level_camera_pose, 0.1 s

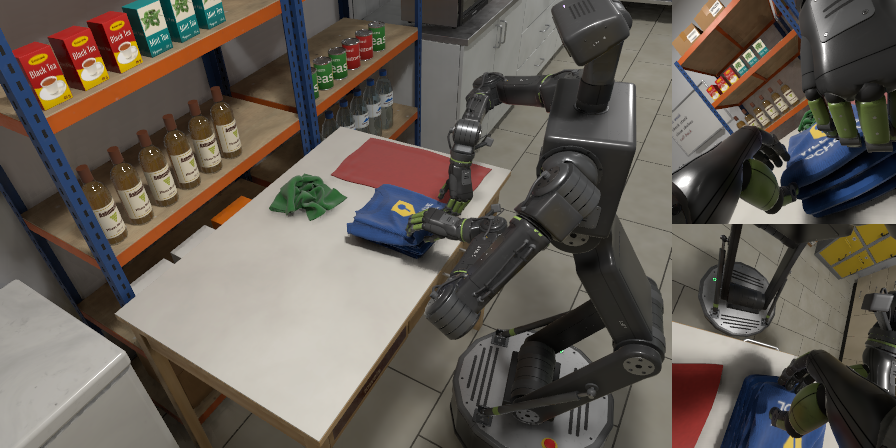R 226 949 1192, -50 81 29, 34 50 -80, 32, tips 15 23 124, 21 71 126, 4 70 125, -13 71 122, -28 73 109. L 141 953 1076, -50 80 34, 68 61 -42, 31, tips 15 -24 124, 21 -70 125, 4 -69 125, -13 -70 122, -28 -72 109. Base. Camera 1872, -6 64 77, 100 10 0
R556737548450581529534550420032t500500500i500500500m500500500r500500500l500500500 L535738519450580534568561458031t500500500i500500500m500500500r500500500l500500500 B500500500

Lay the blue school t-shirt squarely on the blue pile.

R559734547450581529534550420032t500499500m500501500r500501500l500499500 L534737517452581534567559454031t500501500
